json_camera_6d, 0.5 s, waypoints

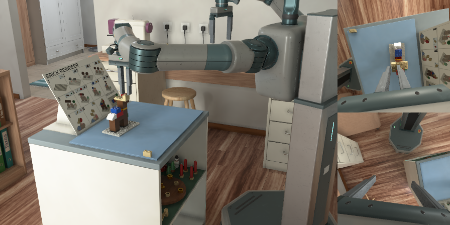R 274 -387 1964, 2 93 36, -72 26 -64, 128. L -187 -92 1631, 1 93 36, -90 -14 40, 23. Camera 685, -2 -93 -36
{"right": {"position": [0.274, -0.387, 1.964], "rotation": [0.696, 0.247, -0.674, -0.717, 0.265, -0.645], "gripper": 0.128}, "left": {"position": [-0.187, -0.092, 1.631], "rotation": [-0.426, 0.333, -0.841, -0.905, -0.144, 0.401], "gripper": 0.023}}

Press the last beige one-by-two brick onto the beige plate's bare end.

{"right": {"position": [0.275, -0.387, 1.964], "rotation": [0.697, 0.247, -0.673, -0.717, 0.264, -0.645], "gripper": 0.128}, "left": {"position": [-0.168, -0.099, 1.572], "rotation": [-0.051, 0.364, -0.930, -0.999, -0.006, 0.053], "gripper": 0.023}}
